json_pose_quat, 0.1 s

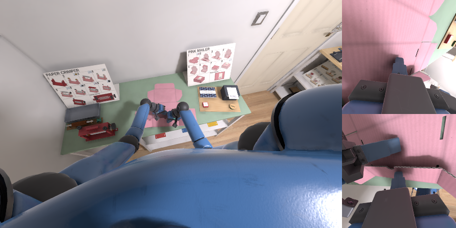R 422 -69 838, 7 41 -91, -15 -89 -42, 0. L 496 -74 817, -8 -62 -78, -14 -77 62, 0. Base. Camera 81 -13 1669, 43 -10 -90, -22 -97 0
{"right": {"position": [0.422, -0.069, 0.838], "rotation": [0.214, -0.973, 0.082, -0.021], "gripper": 0.000}, "left": {"position": [0.496, -0.074, 0.817], "rotation": [0.329, 0.941, -0.082, -0.016], "gripper": 0.000}, "base": [0.000, 0.000, 0.000]}

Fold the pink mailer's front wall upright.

{"right": {"position": [0.429, -0.070, 0.818], "rotation": [0.207, -0.974, 0.085, -0.017], "gripper": 0.001}, "left": {"position": [0.494, -0.074, 0.808], "rotation": [0.325, 0.942, -0.081, -0.027]}}
